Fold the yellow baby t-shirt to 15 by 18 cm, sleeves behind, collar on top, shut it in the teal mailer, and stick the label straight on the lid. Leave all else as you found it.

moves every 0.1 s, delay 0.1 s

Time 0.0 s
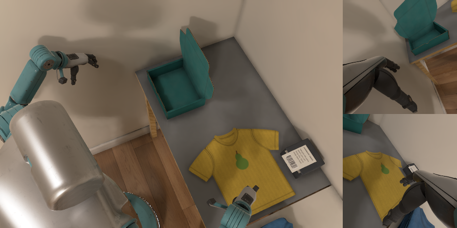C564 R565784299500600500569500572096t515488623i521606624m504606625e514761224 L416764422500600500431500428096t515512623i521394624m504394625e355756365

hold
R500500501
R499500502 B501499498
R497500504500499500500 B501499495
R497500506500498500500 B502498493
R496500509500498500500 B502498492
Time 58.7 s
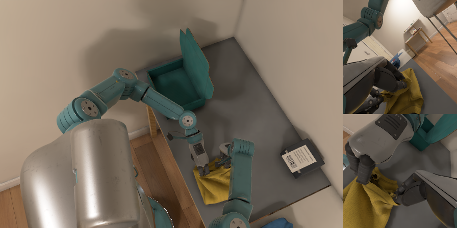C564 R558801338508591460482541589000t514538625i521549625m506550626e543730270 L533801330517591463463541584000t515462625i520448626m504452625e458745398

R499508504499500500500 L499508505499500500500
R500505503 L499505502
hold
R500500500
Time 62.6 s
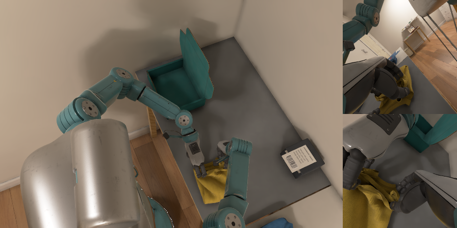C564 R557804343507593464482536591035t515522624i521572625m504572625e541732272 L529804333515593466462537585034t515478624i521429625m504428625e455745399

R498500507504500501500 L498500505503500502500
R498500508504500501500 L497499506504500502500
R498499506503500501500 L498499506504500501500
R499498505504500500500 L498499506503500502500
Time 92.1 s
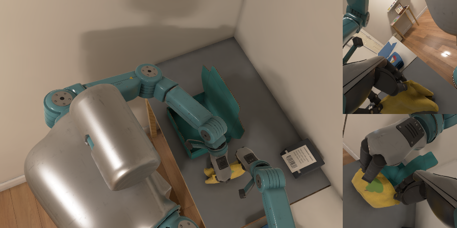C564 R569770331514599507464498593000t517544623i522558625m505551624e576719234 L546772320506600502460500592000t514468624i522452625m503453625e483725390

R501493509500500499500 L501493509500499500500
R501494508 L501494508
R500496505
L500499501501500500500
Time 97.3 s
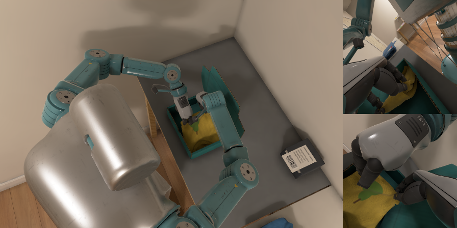C564 R540792395523597490466518592000t517545623i522557625m505551624e555734309 L518793381513598486459518589000t514467624i522452625m503453625e436735414

hold
hold
L500500500
hold
R500501500 L500500501
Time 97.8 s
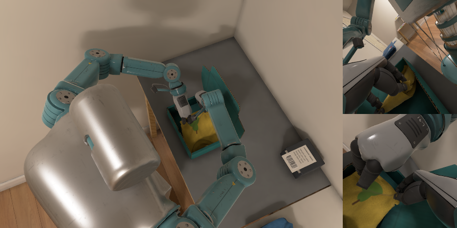C564 R539793396523597489466518592000t517545623i522557625m505551624e553734310 L518793382514598486459519589000t514467624i522452625m503453625e435735414

R499502502 L500501503499500499500
R499503504501500500500 L499503505
R499504505 L498504506499500500500
R499504506501500501500 L498505508499500500500
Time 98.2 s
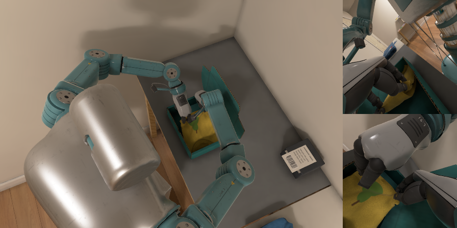C564 R539794397523597490466518592000t517545623i522557625m505551624e552734311 L517794384514598485459520589000t514467624i522452625m503453625e435736414

R499505507501500501500 L498506509498500499500
R498505508 L498506509
R498505508502500500500e495497506 L498506510
R499505508502500501500e497495506 L498506510499500500500
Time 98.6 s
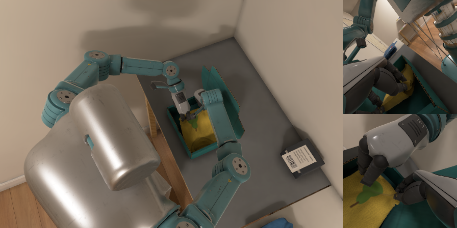C564 R538796400522597491466516592000t517545623i522557625m505551624e549734313 L516797388515597483460522589000t514467624i522452625m503453625e435737413

R499505508502499501500e497496506 L498506509
R499505507502499501500e496498504 L498506508499500499500
R499503506502500501500e497498503 L498504507499500499500
R499502504502500501500e498497503 L498503505
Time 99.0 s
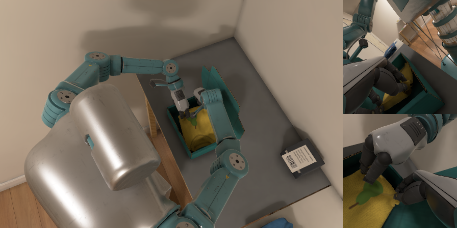C564 R538798404521598494465513593000t517545623i522557625m505551624e548733315 L516799391516597481460524588000t514467624i522452625m503453625e435738412

R500502502
hold
hold
hold
Rm500492496
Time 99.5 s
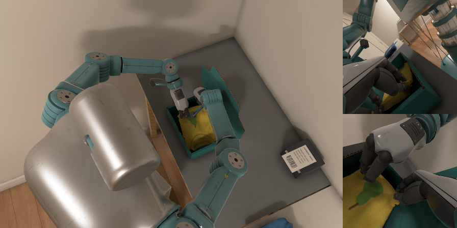C564 R538799404520598496465512593000t517545623i522557625m505551624e547732316 L515800392516597481460524588000t514467624i522452625m503453625e435738412

Rt501515493i498489496m500498498 Lt503478492i498510495m501502497
R500499500501500500500t499496499i499501499m500508500 Lt502494498i499494500m500489501
Rt498484501i499508501m500513501 Lt501504500i500484501m500484500
R500499499t498482501i500509501m500515501 L500499500t501507501i499483501m501487500
Rm500509501 L500499500501500500500t501509501i499485499m502489499
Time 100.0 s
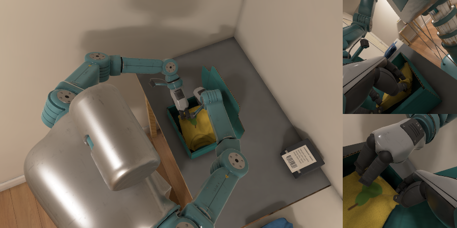C564 R538799404520598497465511593009t516537624i521561625m504560625e548732315 L515800392516597481460524588010t515467624i521442625m503441625e435738412

R501499499t500494500i500503500 Lt500504500i500494499m501495500
R501498499t500499500 L500499500i500499500
Ri500499500 L500498500t500499500
R500498500501500501500m500499500 L500498500500500501500i500502500
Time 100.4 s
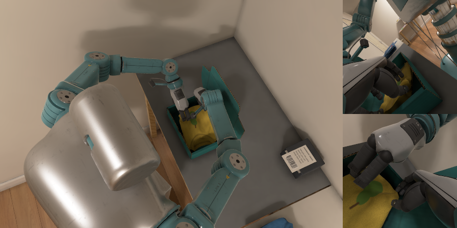C564 R538798404520598496465511593024t515527624i521566625m504566625e549732315 L515799392516597482460523589024t515473624i521433625m504434625e435738412

R500496499 L500497500501500501500
R501494498502499501500 L500496500502500501500i500501500
R501491498 L500493500503500501500
R500489498502500500500 L500491500503500501500
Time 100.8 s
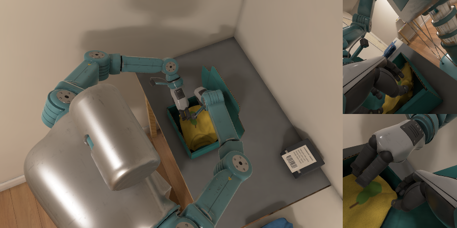C564 R538796404519598499464508593023t515527624i521565625m504566625e550732314 L515798392514598484459521589023t515472624i521434625m504434625e435737413

R500486498502500501500 L500490499502500501500
R501485498 L500489499502500501500
R501485497501500501500 L500489500503500501500
R501485495502502501500 L500489500503500501500
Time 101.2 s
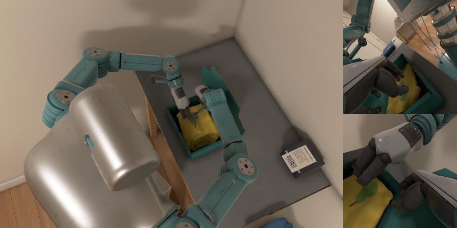C564 R538790403518598501464506593023t515527624i521565625m504565625e554731311 L515793392513598488459517590023t515472624i521434626m504434625e434734414

R502485491502504502500 L500491500502498502500
R503485487502506502500 L501492500501497502500
R505485482502507502500 L501492500501497502500
R506485479503507503500 L500492500501496502500
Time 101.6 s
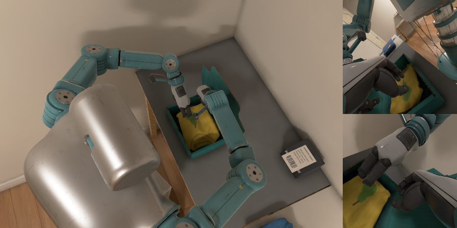C564 R539783398516599503470502595023t515527624i521565625m504565625e559730306 L515789392511599491456513589023t515472624i521434626m504434625e433732416

R507486477503507503500 L500493500501496502500
R506488476502507503500e517499476 L500493501501496503500
R507490475501509502500 L500494501501496503500e499492504
R507492474500511502500 L500494501501495502500
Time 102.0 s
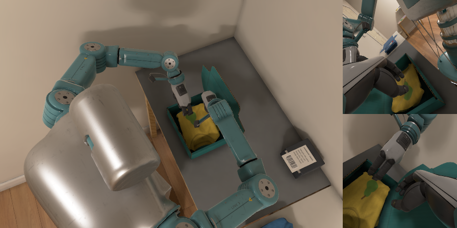C564 R542778388512599506481497598023t515527624i521565625m504565625e567730296 L515786393508599493450510586023t515472624i521434626m504434625e433730417

R507493472500512502500 L500494500501495502500
R508494470500512502500 L500494500501496502500
R509495468500512502500 L500495501500496503500
R509497469500512502500 L500495501500496502500
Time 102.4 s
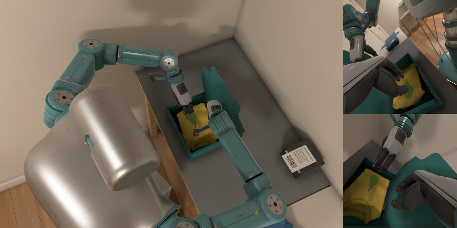C564 R545774376511599505498495600023t515527624i521565625m504565625e571731285 L515784393505600495444507583023t515472624i521434626m504434625e432727418

R505498481 L500497500501498501500
R501500493500502501500
hold
hold
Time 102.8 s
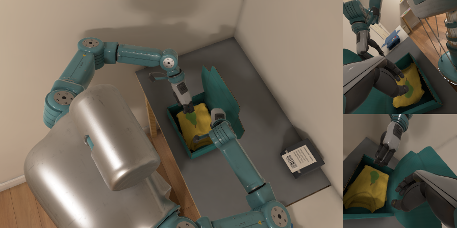C564 R547774369509599504507495600023t515527624i521565625m504565625e573733277 L515783393503600496442505581023t515472624i521434626m504434625e432726419

hold
Le499510496
Le498520491
Le499525488
Le500526487
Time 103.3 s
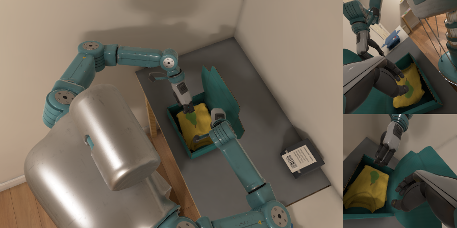C564 R547774369509599504507495600023t515527624i521565625m504565625e573732277 L515783393503600496442505581023t515472624i521434626m504434625e432730417

Le501526485
Le503525483
Le505525482
L499500500e507525481
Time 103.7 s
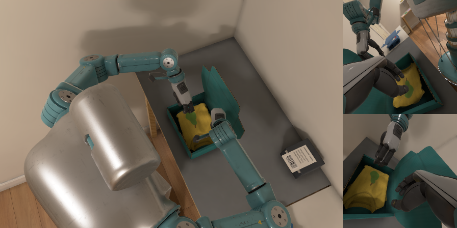C564 R547774369509599504507495600023t515527624i521565625m504565625e573732277 L515782393504600496442506581023t515472624i521434626m504434625e432741410

Le508524479
Le511522477
Le513521476
L500501500e510514483
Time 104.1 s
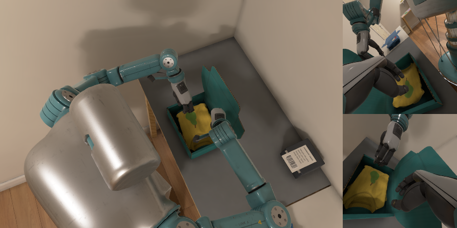C564 R547774369509599504507495600023t515527624i521565625m504565625e573732277 L515782393504600496442506581023t515472624i521434626m504434625e435752401

hold
hold
hold
R501499495502502501500t500494500i500506500m500506500 L501499499500498501500t500506500i500494500m500495500
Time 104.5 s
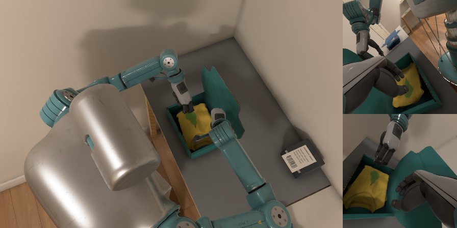C564 R547774369509599504507495600023t515527624i521565625m504565625e573732277 L515783393503600496442505581023t515472624i521434626m504434625e438755397

R502499490504504502500t500489500i500511500m500511500 L503498498500496501500t500511500i500489500m500489500
R502498487506505503500 L504498497500495500500t500516500i500484500m500484500
R501498486506506504500 L503499497500494500500t500518500i500483500m500483500
R502498485506507505500 L503499498501493501500t500519500i500482500m500482500
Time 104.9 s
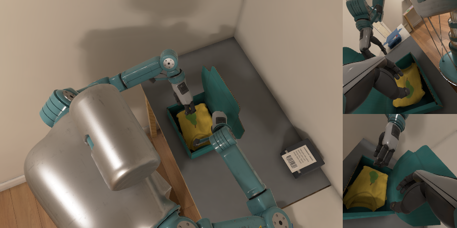C564 R547773366507599509512490599041t515519624i521574625m504574625e574734272 L516782393503600496438505578043t515482624i521424626m504424625e438755397

R502498485507507505500m500501500 L503498497501493501500t500519500i500482500m500482500
R503498483508507505500 L504498496501493500500t501515500i500483499m500482500
R503498482509508505500 L505499496500492500500t500513498i500488498m500487499
R503498482509508506500 L505499496500491501500
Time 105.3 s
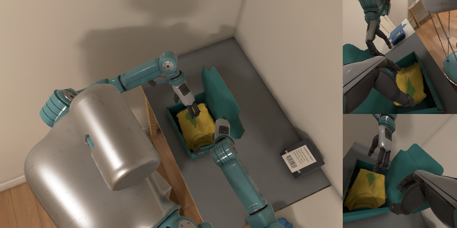C564 R548772359501598519523481595045t515516624i521576625m504577625e573736261 L517781391502600497430503572089t515505625i521401626m504401626e437757395

R503498483509508506500 L505498496501491501500m500497500
R504498483510509506500 L505499496501491501500i500497499
R504498483511510507500e492501469 L505500495501491501500
R503499484511510507500 L505500494501490501500
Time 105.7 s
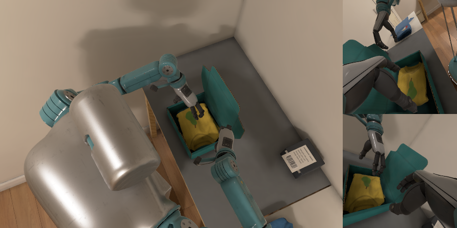C564 R549771352496594533537471588045t515516624i521576625m504577625e570739247 L519781390501600499421502562096t515512623i521398626m504394625e437758394

R503499485510510507500 L505499495501490501500
R504500487510510507500 L505499495501490501500
R504500489511510508500 L506500495500489500500
R505500490511510509500 L506501494500489500500
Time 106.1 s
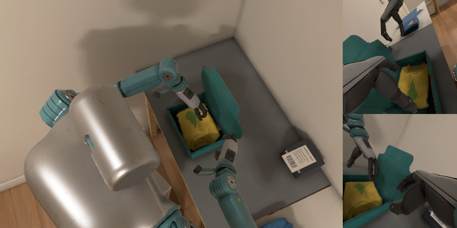C564 R550770346492587548553462576045t515516624i521576625m504577625e566740235 L522781388500600500413500549096t515512623i521396625m504394625e438759391

R505500491510510510500 L505501494500489500500
R505500492509511510500 L505501494500489500500
R505500492510511510500 L505502494500489500500
R505500492510510511500 L506502494500489500500
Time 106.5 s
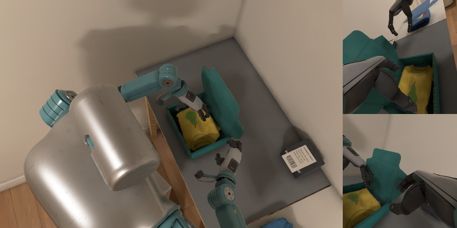C564 R552770343489577562569461561045t515516624i521576625m504577625e560742227 L524781385500600500406500534096t515512623i521396625m504394625e438762388

R505501493510510511500e486506488 L506502494500490500500
R506501494510510510500 L505502493500490500500
R506501495509510510500 L505503493501489500500
R506501495509510510500 L505503494501489500500
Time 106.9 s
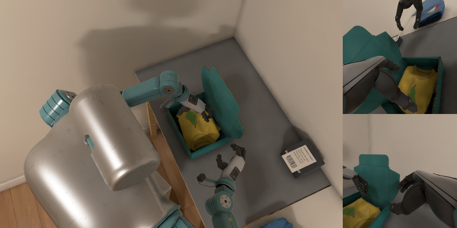C564 R555769340488565575583465543045t515516624i521576625m504577625e553745222 L526782382499600499402500519096t515512623i521396625m504394625e439764384

R507501496509510510500 L505503494500490500500
R506501497509509510500 L505503494500490500500e502503493
R506500497509509509500 L505504494500490500500e501501499
R506500498508509509500 L505504494500491500500e501500501
